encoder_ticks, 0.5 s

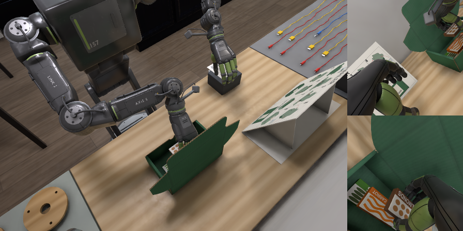R joints 65 4 -86 84 25 -97 71, 507 19 115, 0 -31 -95, 100 1 -1, 47, tips 15 16 124, 21 77 125, 4 78 125, -13 74 122, -28 74 109. L joints 7 99 -38 133 12 -22 75, 390 307 182, 26 -10 -96, -91 32 -28, 68, tips 15 -5 124, 21 -88 126, 4 -88 125, -12 -89 122, -27 -90 109. Torso joints 452. Base. Camera 819 -171 807, -52 28 -81, 60 80 -10
2788,2094,1070,3004,2336,946,2850,47,15,16,124,21,77,125,4,78,125,-13,74,122,-28,74,109,2126,3169,1611,3564,2190,1798,2899,68,15,-5,124,21,-88,126,4,-88,125,-12,-89,122,-27,-90,109,452,0,0,2048

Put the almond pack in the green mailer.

2738,2075,1026,2915,2295,1035,2872,32,14,26,123,21,71,124,4,75,125,-13,72,121,-28,73,109,2127,3169,1610,3564,2190,1797,2899,68,15,-5,124,21,-88,126,4,-88,125,-12,-89,122,-27,-90,109,452,0,0,2048
